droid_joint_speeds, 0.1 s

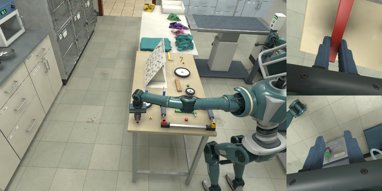R joints 112 59 -84 101 -74 111 -13, 421 -299 1076, 0 0 -100, 86 -51 0, 34. L joints 111 82 -128 36 -74 82 -62, 296 767 869, 0 0 -100, -25 -97 0, 15. Torso joints 327. Base. Camera -581 1052 1882, 71 -26 -66, -31 -95 4

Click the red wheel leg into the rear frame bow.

[0.10, -0.10, -0.18, -0.09, 0.17, -0.10, 0.16, 0.69, 0.26, 0.03, 0.04, 0.13, -0.25, 0.16, 0.13, 1.00, 0.000, 0.000, 0.000, 0.00]
